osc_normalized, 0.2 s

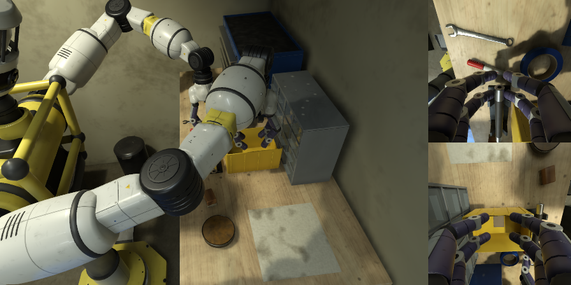R 824 14 177, 0 1 -100, -99 13 0, 51, tips 29 -39 235, 29 38 235, -29 38 234, -29 -38 234. L 683 284 60, -1 -14 -99, 99 -11 0, 14, tips 29 21 232, 29 -18 232, -29 -25 234, -29 25 234. Camera 562 -723 883, 10 73 -68, 98 -20 -6

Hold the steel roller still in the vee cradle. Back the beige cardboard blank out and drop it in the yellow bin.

[-0.156, 0.092, 0.022, -0.025, -0.109, 0.014, 0.48, 0.000, 0.000, 0.000, 0.000, 0.000, 0.000, 0.000, 0.000, 0.000, 0.000, 0.000, 0.000, 0.000, 0.000, 0.000, 0.000, 0.000, 0.000, 0.50, 0.000, 0.065, 0.007, 0.000, -0.067, 0.012, 0.000, -0.075, 0.010, 0.000, 0.074, 0.010]
